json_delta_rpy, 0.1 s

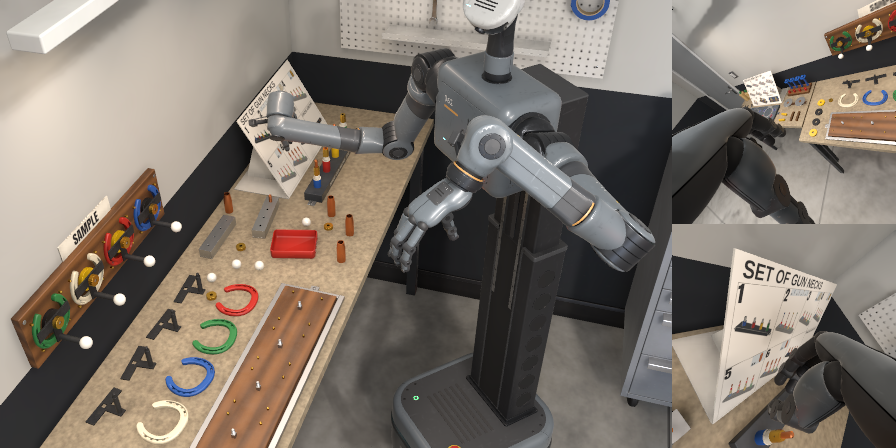R 350 -593 1059, -12 3 -99, -36 -93 1, 19, tips 17 29 123, 25 64 124, 6 64 125, -13 41 66. L 472 381 1430, 0 0 -100, -100 0 0, 96, tips 17 13 122, 29 -106 123, 6 -107 125, -18 -107 121. Base. Camera 1051 1258 2318, -33 -71 -63, -90 44 -3

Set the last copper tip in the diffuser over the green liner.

{"right": {"position": {"x": 17.1, "y": 8.4, "z": -7.2}, "rotation": {"roll": 0.2, "pitch": 0.6, "yaw": 3.9}, "grip": 0.20}}
